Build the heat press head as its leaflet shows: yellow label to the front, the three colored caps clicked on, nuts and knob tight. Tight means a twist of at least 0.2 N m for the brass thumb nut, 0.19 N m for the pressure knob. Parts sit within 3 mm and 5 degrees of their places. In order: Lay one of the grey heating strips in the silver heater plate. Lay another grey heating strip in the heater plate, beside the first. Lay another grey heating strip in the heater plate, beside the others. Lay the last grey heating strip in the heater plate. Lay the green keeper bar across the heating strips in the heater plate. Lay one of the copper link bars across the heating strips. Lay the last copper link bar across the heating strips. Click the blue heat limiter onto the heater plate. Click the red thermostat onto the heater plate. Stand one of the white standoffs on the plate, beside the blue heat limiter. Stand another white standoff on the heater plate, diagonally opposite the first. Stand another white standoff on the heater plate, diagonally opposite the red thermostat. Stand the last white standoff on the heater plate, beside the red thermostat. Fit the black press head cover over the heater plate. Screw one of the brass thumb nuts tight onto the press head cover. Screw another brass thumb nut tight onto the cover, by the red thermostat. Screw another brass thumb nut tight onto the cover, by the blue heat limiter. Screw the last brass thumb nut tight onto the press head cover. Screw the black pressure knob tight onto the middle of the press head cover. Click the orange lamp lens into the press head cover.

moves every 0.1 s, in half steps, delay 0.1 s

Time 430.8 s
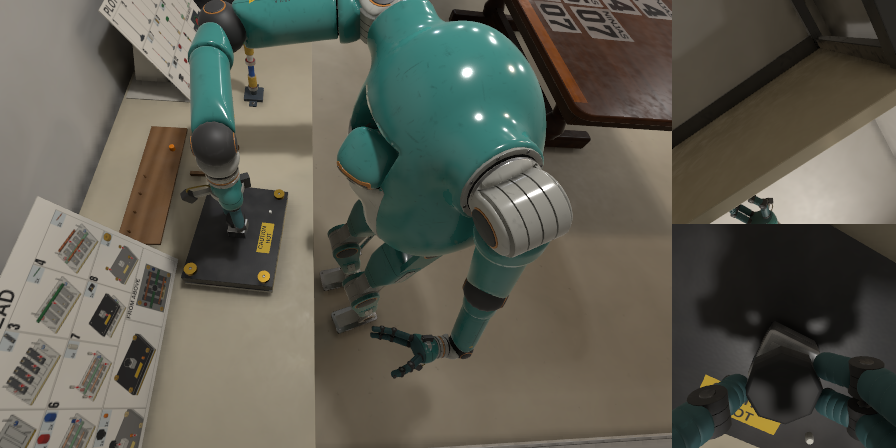C560 R464670344500600500465501594035t500472645i512525646m488525646e455608419 L561734286402484487520442421126t500575645i512426647m488426647e604672310

R496500503502616501500t500512497i500494499m500495499
R498500504502616501500
R498500504502616501500
R498500504502616501500t500510497
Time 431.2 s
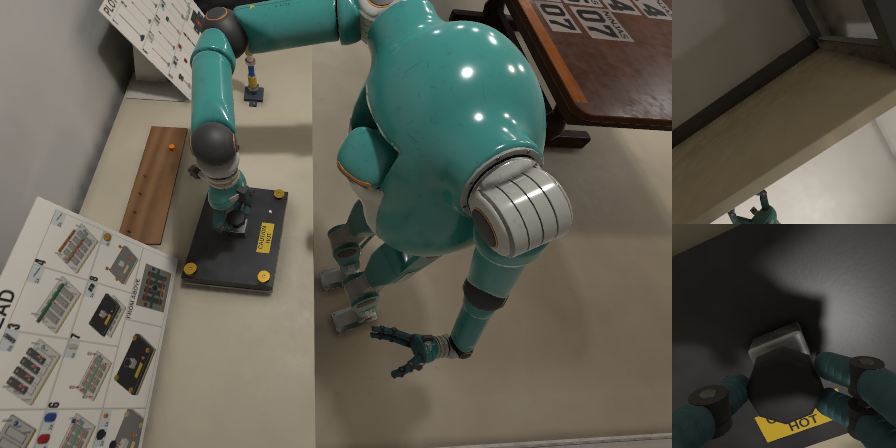C560 R464670344501600500549500587035t500473645i512525647m488525647e455612419 L561734286402484487520442421126t500575645i512426647m488426647e604672310

R500500504502618501500
R500500504502616501500t500509498i500494499m500495499
R500500504502616501500t500508498
R500500504502616501500
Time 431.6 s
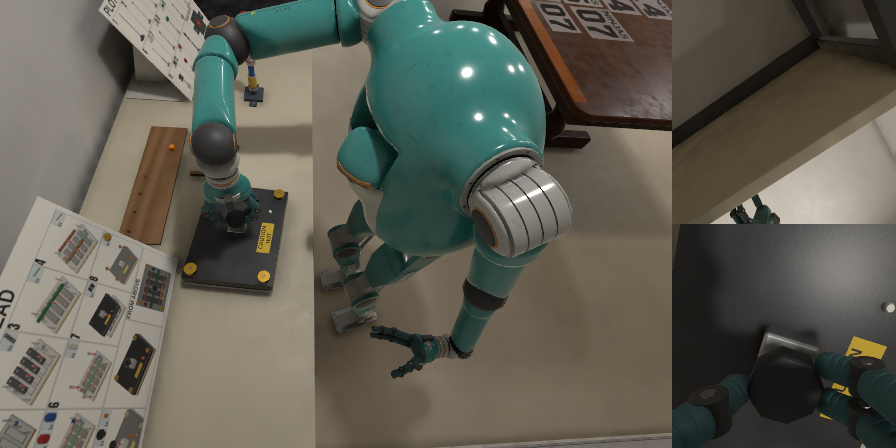C560 R464670344500600500600500508035t500473645i512526647m488526647e457617419 L561734286402484487520442421126t500575645i512426647m488426647e604672310

R501500503502616501500i500494498m500495498
R501500503500616500500t500507498i500495498
R501500503500608500500
R502500501502594501500i500494498
